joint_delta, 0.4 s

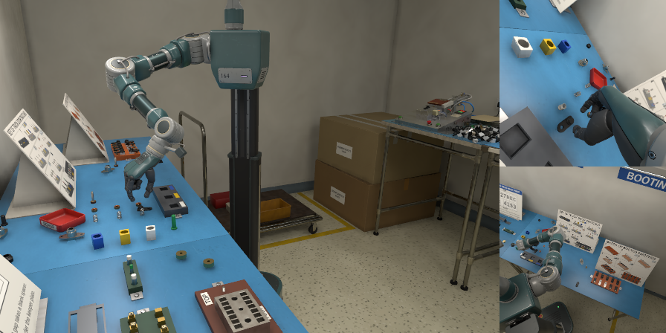R joints 75 29 -110 88 -139 81 -74, 571 -144 949, -11 -16 -98, 84 -55 0, 17, tips 15 25 124, 15 69 125, 6 44 74, -10 40 66, -22 39 60. Torso joints 881. Base. Camera 1518 475 1389, -92 -26 -30, -27 96 1

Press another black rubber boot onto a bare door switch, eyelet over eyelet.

R493498497494492492506500t500500500i500499500m500499500r500500500l500500500 B500500500
